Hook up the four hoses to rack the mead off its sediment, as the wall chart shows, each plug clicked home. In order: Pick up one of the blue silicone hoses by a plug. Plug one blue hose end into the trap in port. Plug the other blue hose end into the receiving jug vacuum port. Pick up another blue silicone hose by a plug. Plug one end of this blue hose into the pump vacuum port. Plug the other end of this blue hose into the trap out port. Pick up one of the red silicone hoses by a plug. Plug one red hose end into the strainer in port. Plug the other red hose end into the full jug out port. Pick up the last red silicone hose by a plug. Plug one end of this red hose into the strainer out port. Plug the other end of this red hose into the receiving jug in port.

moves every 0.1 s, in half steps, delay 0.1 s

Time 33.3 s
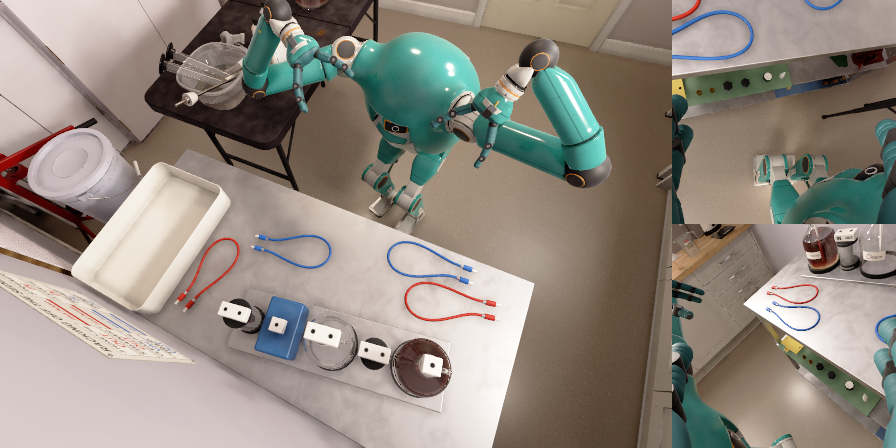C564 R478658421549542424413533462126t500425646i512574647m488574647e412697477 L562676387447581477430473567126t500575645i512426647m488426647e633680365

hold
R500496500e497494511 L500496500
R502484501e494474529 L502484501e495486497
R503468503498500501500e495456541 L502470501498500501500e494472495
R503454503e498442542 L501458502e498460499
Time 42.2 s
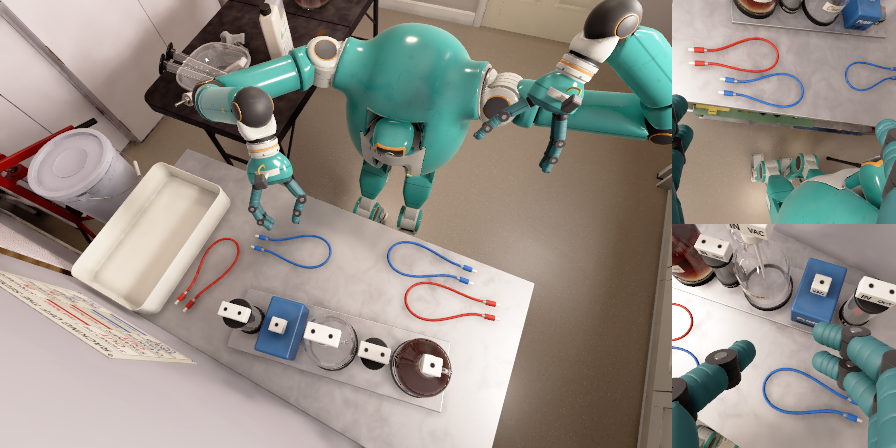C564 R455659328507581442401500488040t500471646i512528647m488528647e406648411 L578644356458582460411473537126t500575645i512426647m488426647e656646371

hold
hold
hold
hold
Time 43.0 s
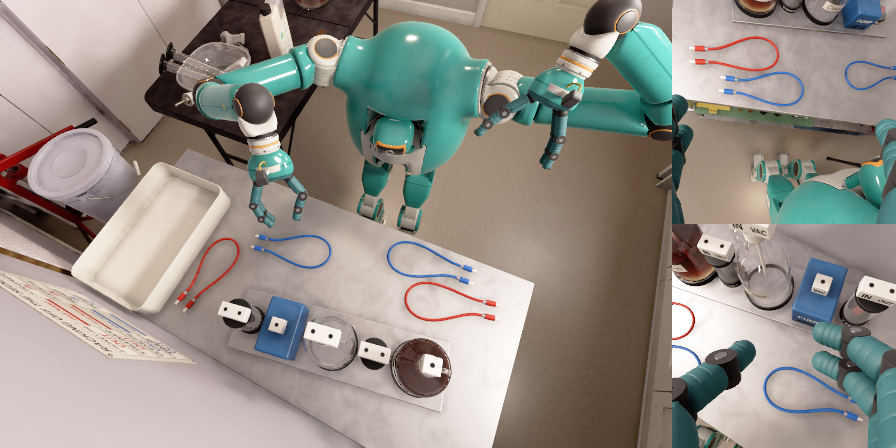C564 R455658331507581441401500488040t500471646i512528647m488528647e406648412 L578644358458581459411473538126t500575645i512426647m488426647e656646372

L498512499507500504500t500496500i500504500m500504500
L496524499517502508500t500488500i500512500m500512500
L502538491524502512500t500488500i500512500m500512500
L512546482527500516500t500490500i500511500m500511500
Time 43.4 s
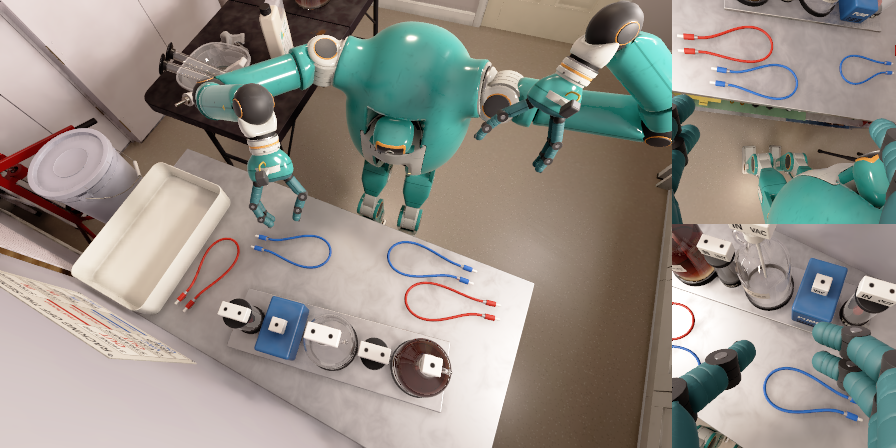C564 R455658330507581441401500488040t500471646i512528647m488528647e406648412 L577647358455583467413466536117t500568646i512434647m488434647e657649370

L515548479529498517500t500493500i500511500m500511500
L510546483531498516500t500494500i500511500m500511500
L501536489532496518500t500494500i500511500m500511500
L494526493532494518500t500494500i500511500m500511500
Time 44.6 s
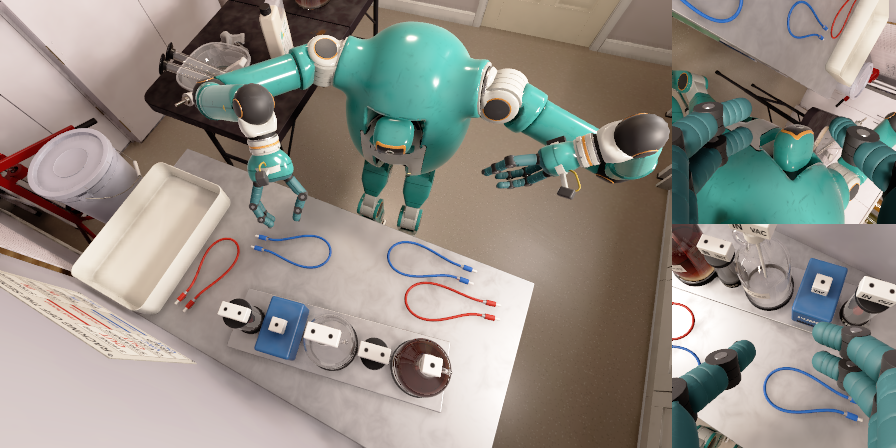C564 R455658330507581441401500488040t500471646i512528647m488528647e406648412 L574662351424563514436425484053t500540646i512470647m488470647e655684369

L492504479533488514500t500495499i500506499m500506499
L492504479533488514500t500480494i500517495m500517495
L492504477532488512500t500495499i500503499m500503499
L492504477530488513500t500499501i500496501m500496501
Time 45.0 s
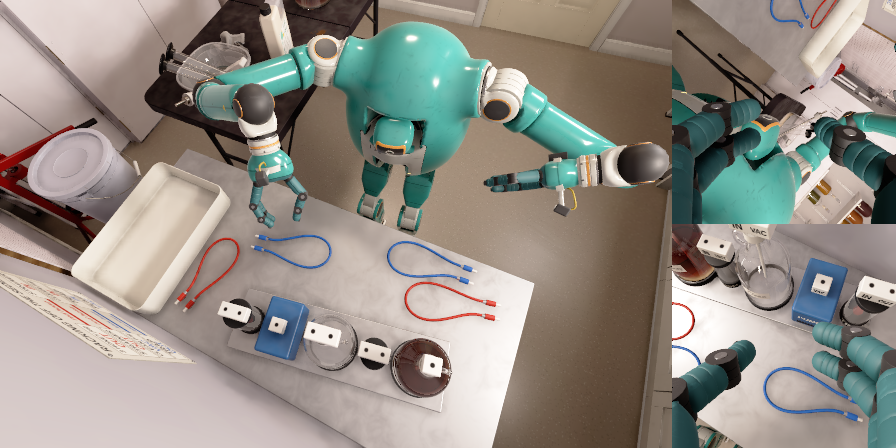C564 R455658330507581441401500488040t500471646i512528647m488528647e406648412 L572663347416549521446426460029t500526644i512480645m488480645e654689371

L493506475530486513500
L495508472532486512500
L495508472532486512500t500501500
L495508472532484512500i500499500m500499500
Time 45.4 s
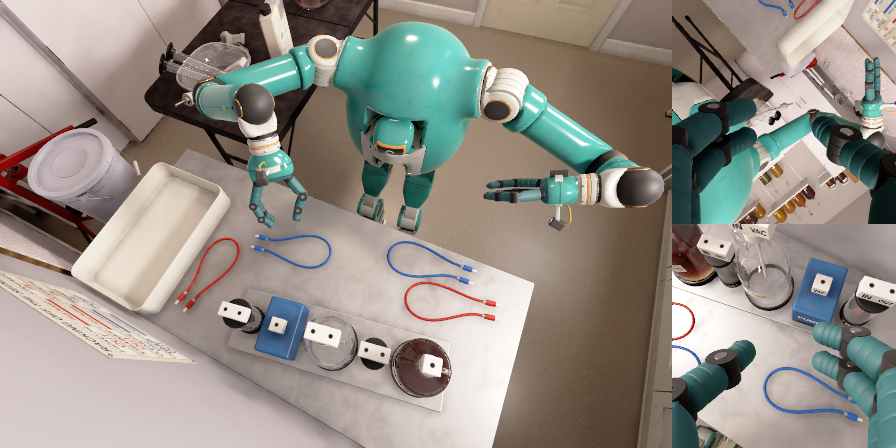C564 R455658330507581441401500488040t500471646i512528647m488528647e406648412 L570664340409534523460435435040t500529646i512472647m488472647e654694374

L497510472532484510500
L496512470532484510500
L498512469532484510500
L498512469532484510500
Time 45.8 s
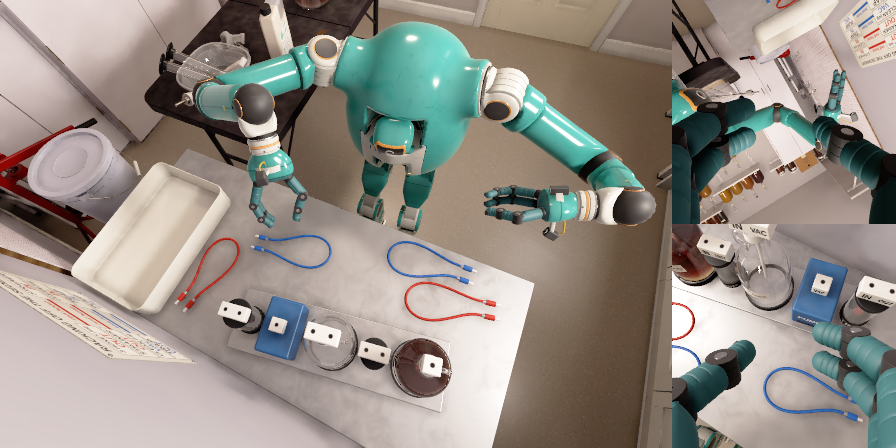C564 R455658330507581441401500488040t500471646i512528647m488528647e406648412 L569666334404523519472449419040t500529645i512472647m488472647e654697376

L498514469532484510500
L498516469532484510500
L498516469531482508500
L500516469531482508500
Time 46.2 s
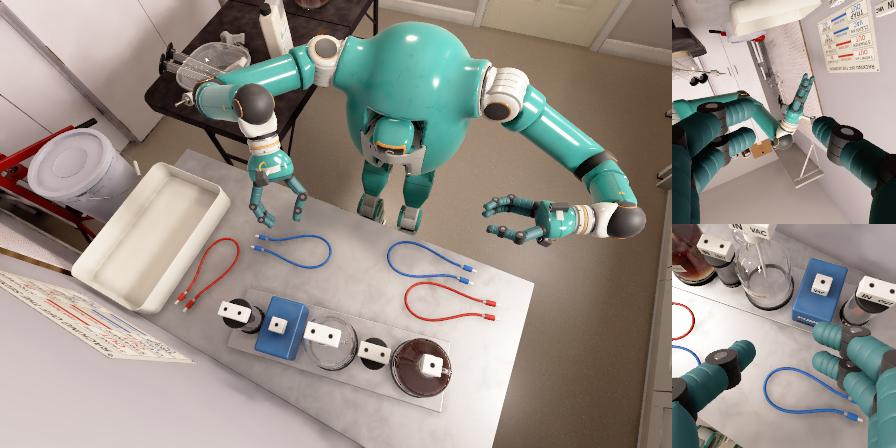C564 R455658330507581441401500488040t500471646i512528647m488528647e406648412 L568669327401512511486469406040t500529645i512472647m488472647e653700379

L500518469532482510500
L500518469532482510500
L500518469529482509500
L500518469529482509500
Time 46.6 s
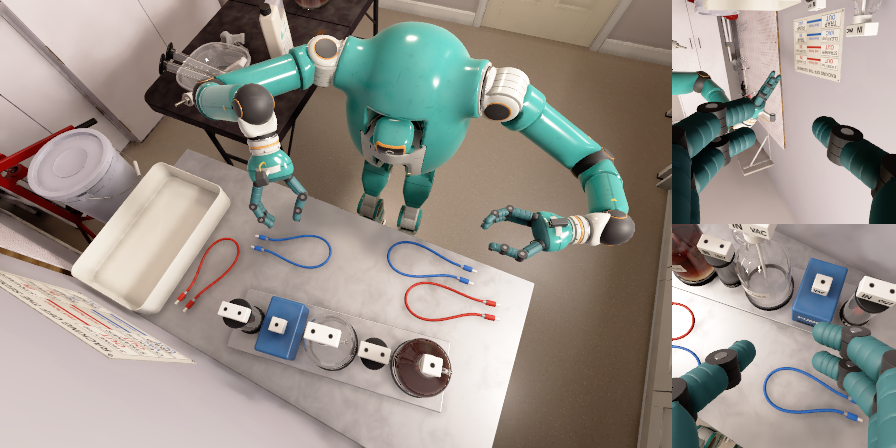C564 R455658330507581441401500488040t500471646i512528647m488528647e406648412 L568673320400503499501493400040t500529645i512472647m488472647e654702382

L500520471531482508500
L502520470532480510500
L502520470530480511500
L502522470529480509500
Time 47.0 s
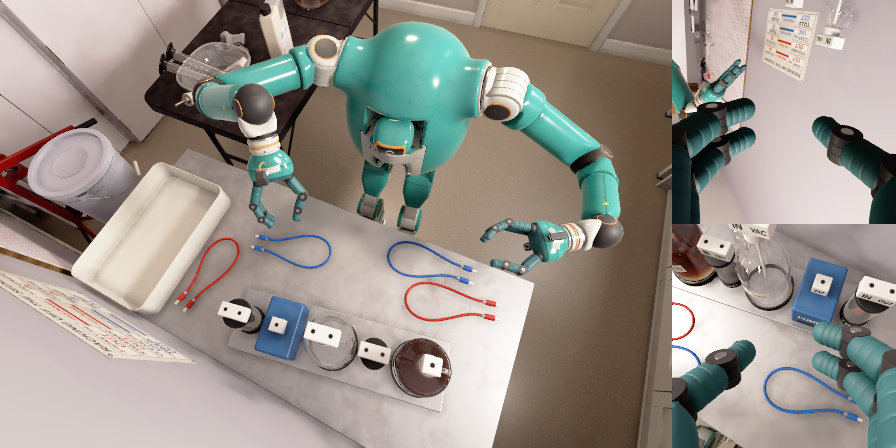C564 R455658330507581441401500488040t500471646i512528647m488528647e406648412 L568678312401498483516520403040t500529645i512472647m488472647e655703387

L502522470530480511500
L503522472530480511500
L503520474528480511500
L502522475528480511500
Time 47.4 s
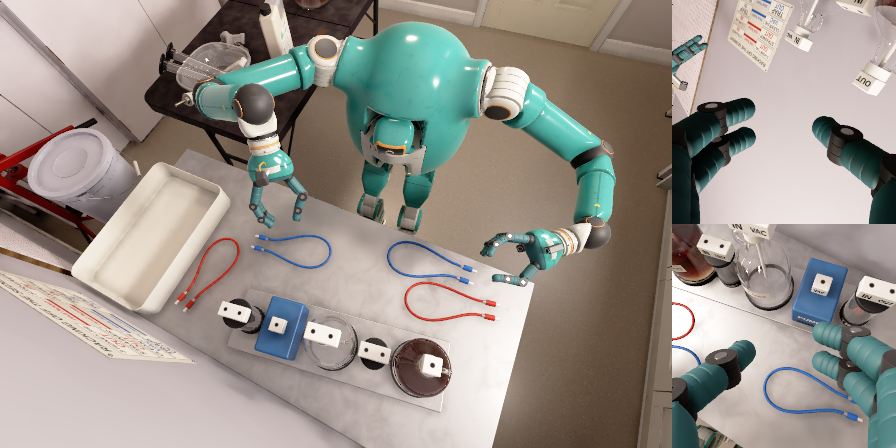C564 R455658330507581441401500488040t500471646i512528647m488528647e406648412 L569682305406496467528543414040t500529645i512472647m488472647e657703390

L502522475528480513500
L503522474528480513500
L504522476528480513500
L504522476528482513500
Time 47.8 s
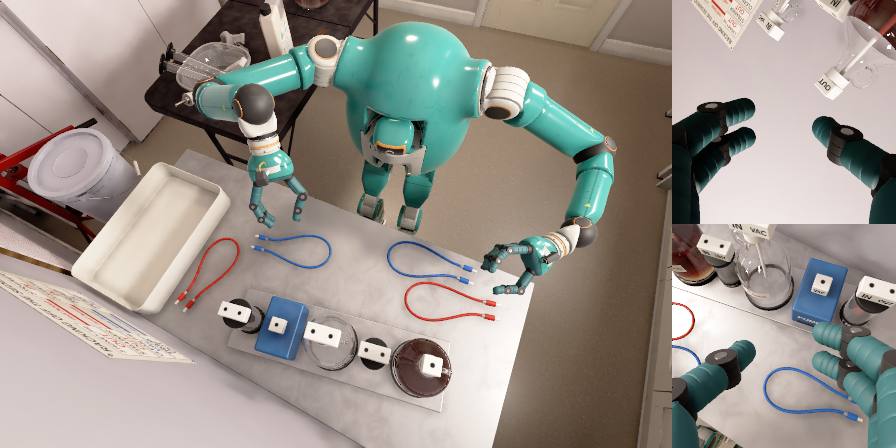C564 R455658330507581441401500488040t500471646i512528647m488528647e406648412 L570687300411495454534561428040t500529645i512472647m488472647e658701391

L504524476528482513500
L504524478528480513500
L505524480529480515500
L503526481529480515500
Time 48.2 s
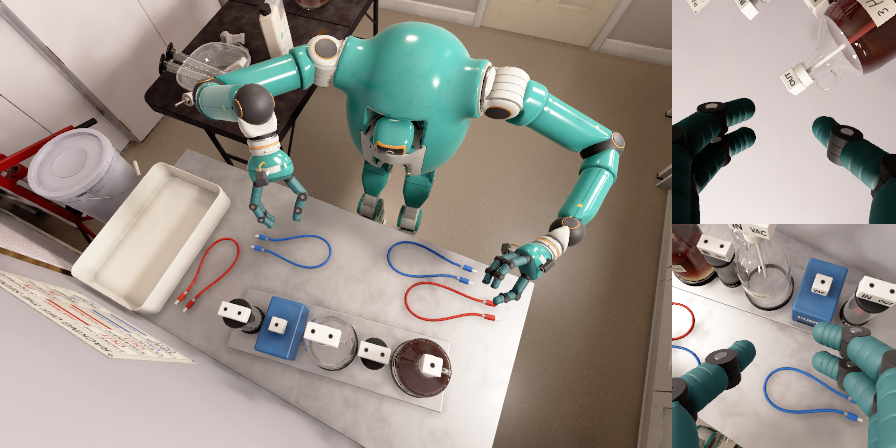C564 R455658330507581441401500488040t500471646i512528647m488528647e406648412 L571692295419498441536578449040t500529645i512472647m488472647e660697391

L503526481527482516500
L506526482527482517500
L506526482527482517500
L504528484527482517500
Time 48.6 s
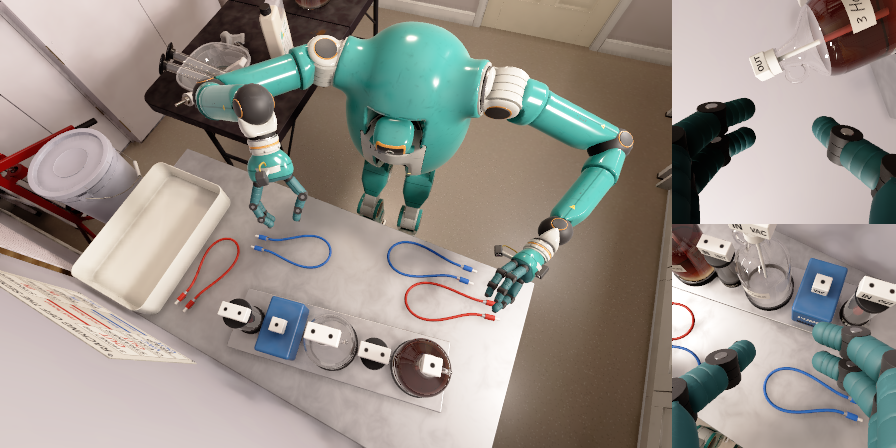C564 R455658330507581441401500488040t500471646i512528647m488528647e406648412 L572698290429503430530591473040t500529645i512472647m488472647e661692389

L502530485526484520500
L503530487526484520500
L505530486526484520500
L505532488526486520500
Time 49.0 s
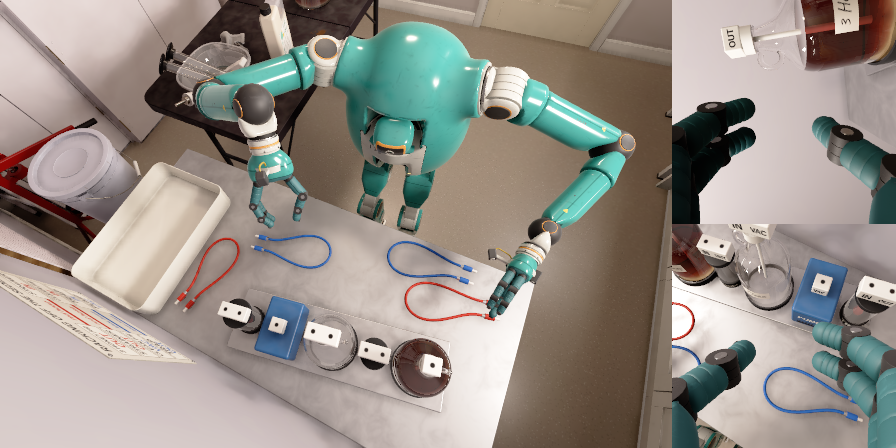C564 R455658330507581441401500488040t500471646i512528647m488528647e406648412 L573705287438508422518598495040t500529645i512472647m488472647e661691386

L503534489527486522500
L503532489525488524500
L501528487524490527500
L501528489523490525500
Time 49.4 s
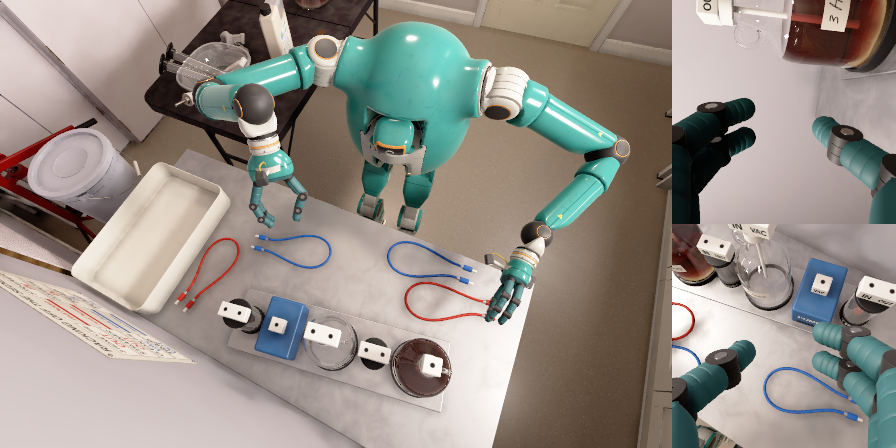C564 R455658330507581441401500488040t500471646i512528647m488528647e406648412 L574713284444513418497598518040t500529645i512472647m488472647e658695385

L502532493520492521500
L501534498519494518500
L501532502518494514500
L501526502515496508500e501494496
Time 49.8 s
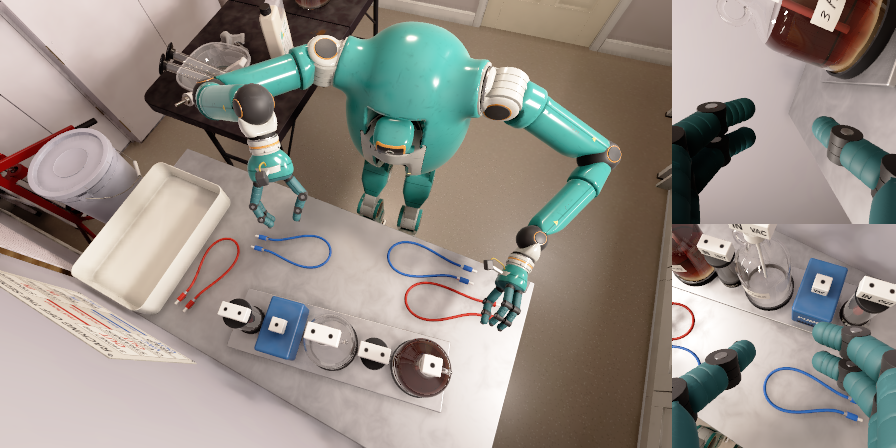C564 R455658330507581441401500488040t500471646i512528647m488528647e406648412 L574719283446517418483594530040t500529645i512472647m488472647e657699385

L501514502
L500504500
hold
hold
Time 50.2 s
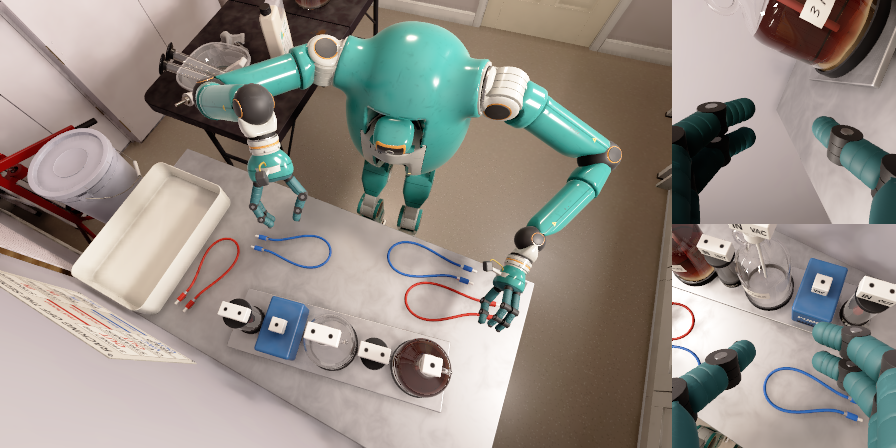C564 R455658330507581441401500488040t500471646i512528647m488528647e406648412 L574722283446520418480592535040t500529645i512472647m488472647e657698384

L482508511508498498500
L463520524515496494500
L458526530522494488500
L465528530525494485500
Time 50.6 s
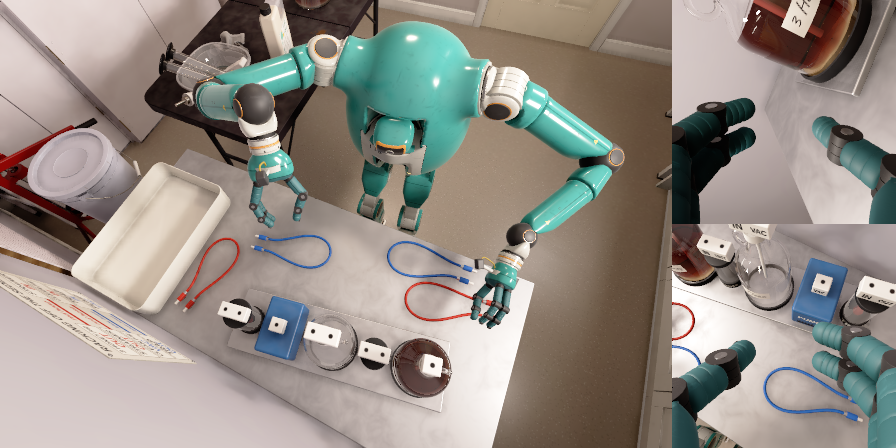C564 R455658330507581441401500488040t500471646i512528647m488528647e406648412 L569725286449528419482589541040t500529645i512472647m488472647e656697381

L471528531528496482500
L478528533530498480500
L484522533531498477500
L490518534531498475500
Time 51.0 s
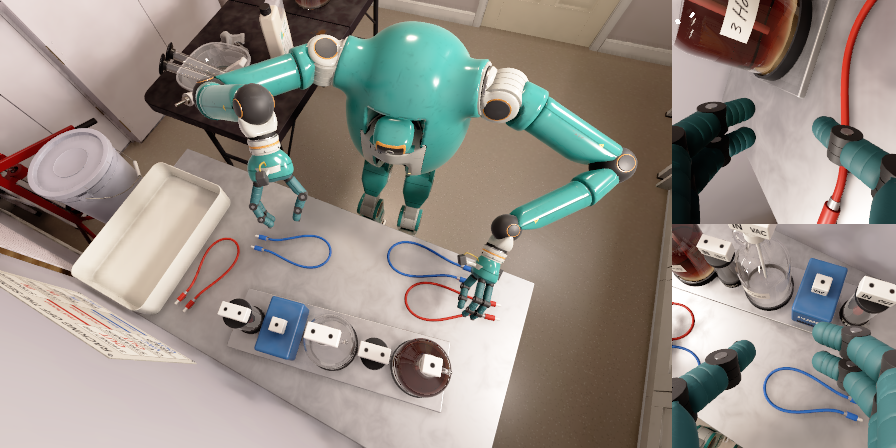C564 R455658330507581441401500488040t500471646i512528647m488528647e406648412 L562732295458554427495579561040t500529645i512472647m488472647e654685368

L497512534529502476500
L501508533529504476500e486456464
L504504532531504475500e482460465
L506500529531504477500e482468470
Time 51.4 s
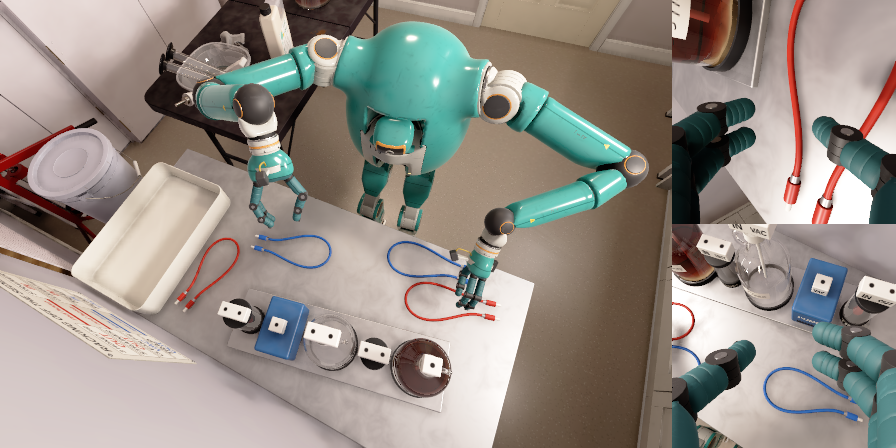C564 R455658330507581441401500488040t500471646i512528647m488528647e406648411 L563735302470576442509563577040t500529645i512472647m488472647e650677360

L507496527529506478500
L511494526529508478500
L513488525529508478500
L513486524532508479500
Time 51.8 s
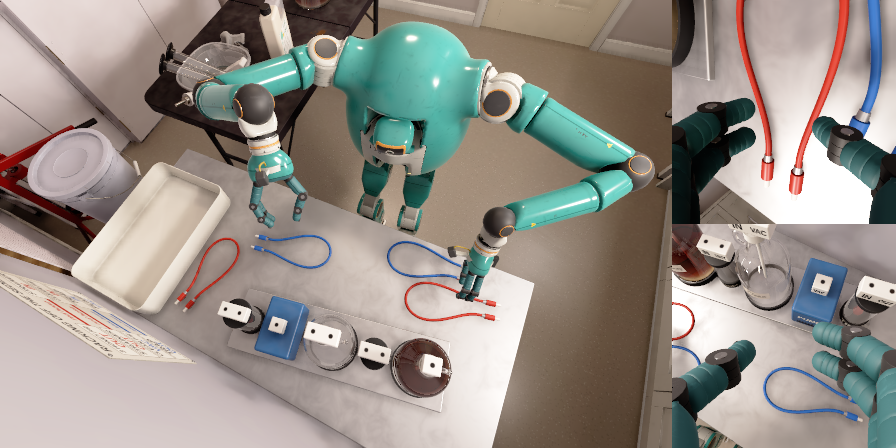C564 R455658330507581441401500488040t500471646i512528647m488528647e406648412 L565733308481590461523542588040t500529645i512472647m488472647e647671355

L514486523532508481500
L518484522530508482500
L521484517530510482500
L523488515531510483500
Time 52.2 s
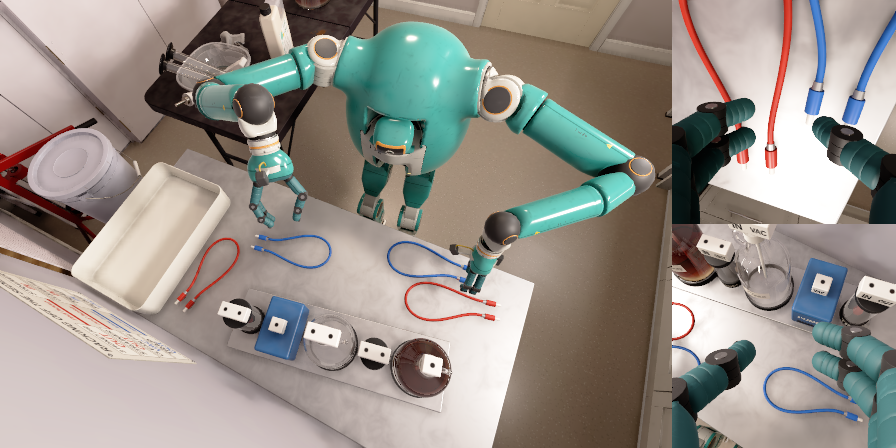C564 R455658330507581441401500488040t500471646i512528647m488528647e406648412 L569730313491598482532520592040t500529645i512472647m488472647e644669352

L520510511525508487500
L515534508520506490500
L509544504511504495500
L502540501
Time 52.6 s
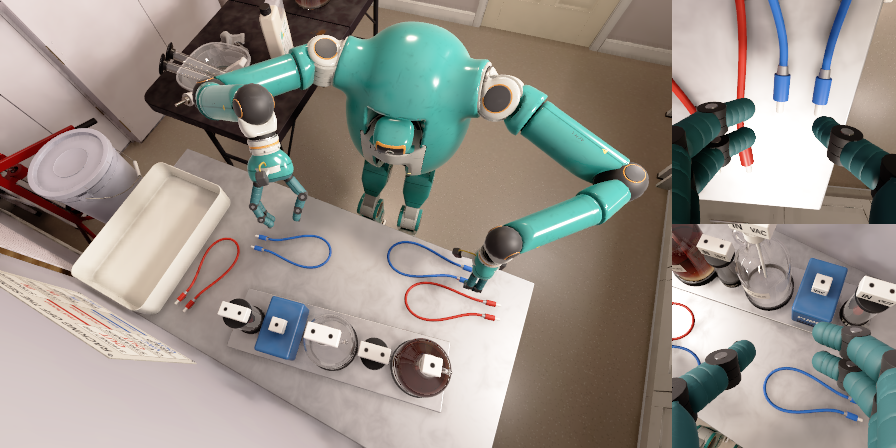C564 R455658330507581441401500488040t500471646i512528647m488528647e406648412 L573734316500600500539500592040t500529645i512472647m488472647e641671349

L500524500500500500500
hold
hold
hold
L485510504500502500500t500495500i500505500m500505500
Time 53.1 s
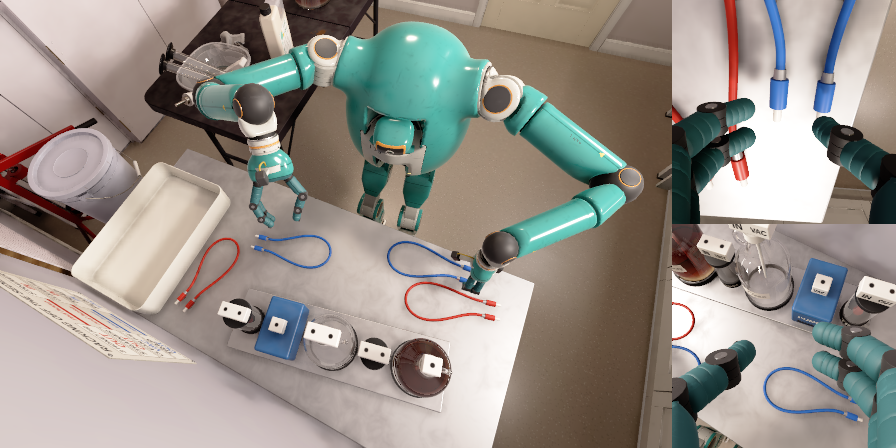C564 R455658330507581441401500488040t500471646i512528647m488528647e406648412 L573739316500600500539500592040t500529645i512472647m488472647e640673349

L472522505501504502500
L476530502t500495500i500505500m500505500
L486534502t500497499i500503499m500503499
L496532501t500490497i500508498m500508498
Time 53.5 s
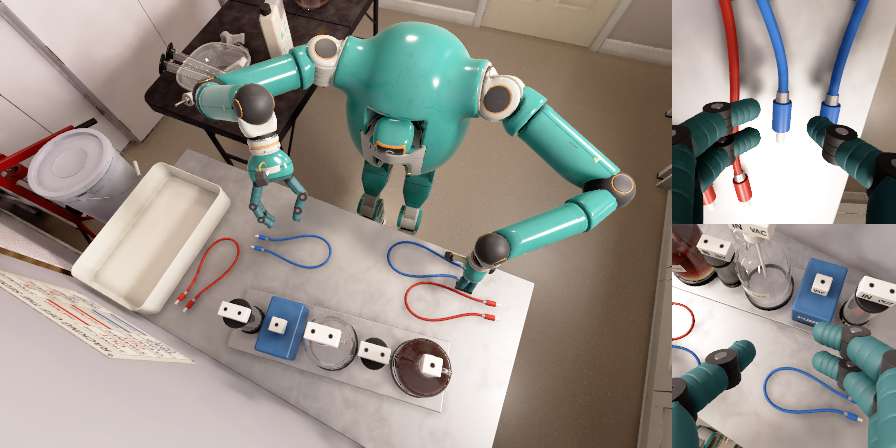C564 R455658330507581441401500488040t500471646i512528647m488528647e406648412 L569743317499600501541500591031t500524645i512476647m488476647e637677347

L500524500500502500500t500496499i500504499m500504499
L500512500t500490497i500508498m500508498
Lt500505502i500497501m500497501
hold
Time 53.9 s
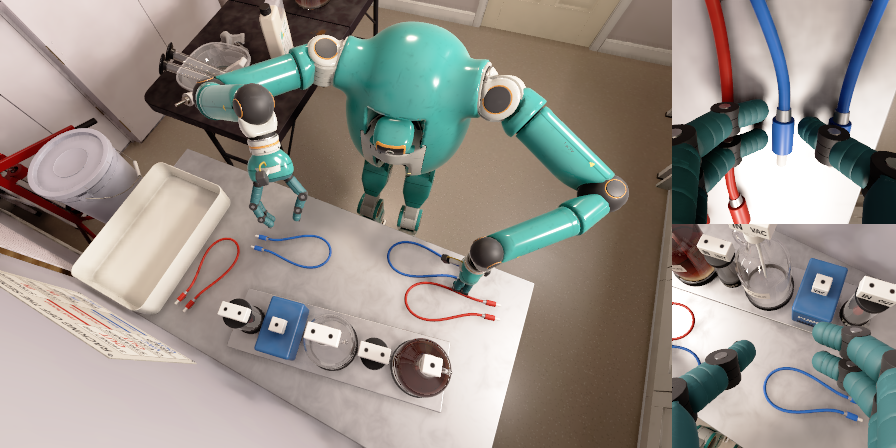C564 R455658330507581441401500488040t500471646i512528647m488528647e406648412 L568748317499600501542500591017t500516643i512483645m488483645e637680347

Lt500501503i500501502m500501502
Lt500497501i500503501m500503501
hold
Lt500494500i500505500m500506500
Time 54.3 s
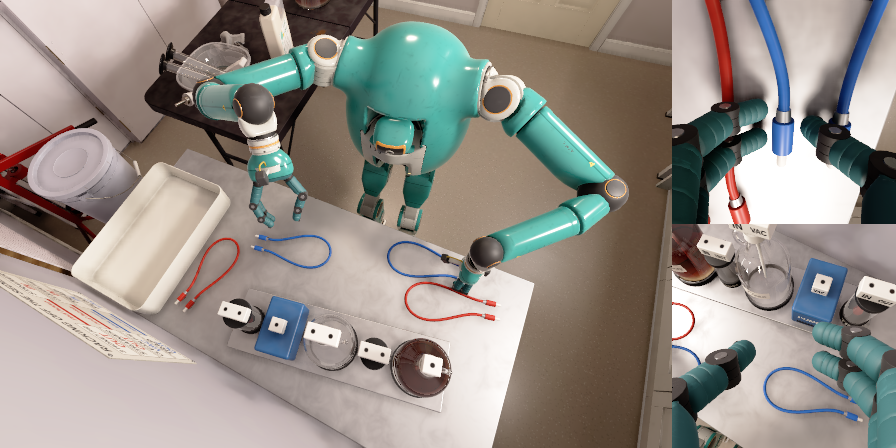C564 R455658330507581441401500488040t500471646i512528647m488528647e406648412 L568748317499600500542500591021t500519646i512482647m488482647e637680347

Lt500494500i500505500m500505500
Li500505500m500505500
Lt500499500i500505500m500501500
Lt500497499i500501499m500502499
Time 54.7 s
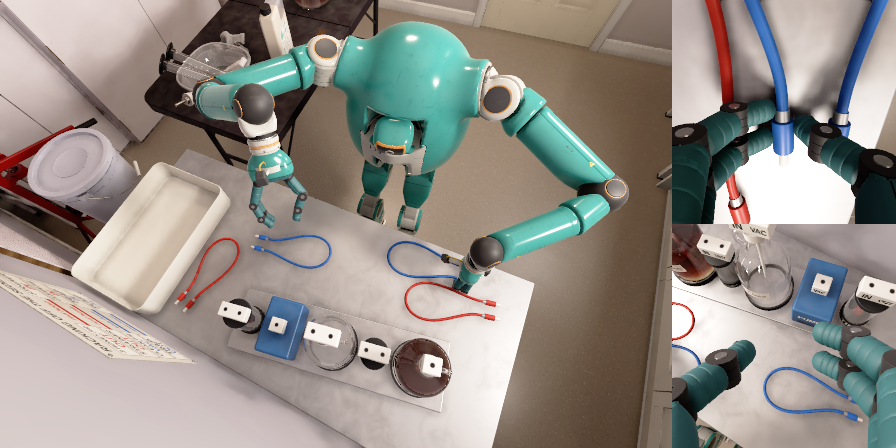C564 R455658330507581441401500488040t500471646i512528647m488528647e406648412 L568748317499600501542500591012t500515646i512486647m488485647e637680347

Lt500489496i500507497m500509497
Lt500481491i500513494m500515494
Lt500477488i500517492m500519492
Li500517493
